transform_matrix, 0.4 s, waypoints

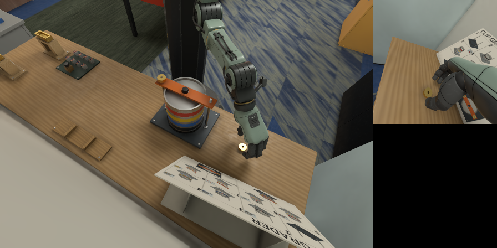R 663 36 63, 0 0 -100, 98 19 0, 58, tips 19 18 149, 27 95 150, 5 95 150, -16 96 146. Base. Camera 868 -249 656, -48 12 -87, 23 97 0
matrix: -0.193 0.981 0.002 0.663 0.981 0.193 -0.001 0.036 -0.002 0.002 -1.000 0.063; gripper: 0.058; thumb: 0.019 0.018 0.149; index: 0.027 0.095 0.150; middle: 0.005 0.095 0.150; ring: -0.016 0.096 0.146
base: 0.000 0.000 0.000

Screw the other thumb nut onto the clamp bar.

matrix: -0.184 0.983 0.002 0.663 0.983 0.184 0.003 0.035 0.002 0.002 -1.000 0.052; gripper: 0.050; thumb: 0.019 0.023 0.149; index: 0.027 0.090 0.150; middle: 0.005 0.090 0.150; ring: -0.016 0.091 0.146
base: 0.000 0.000 -0.001
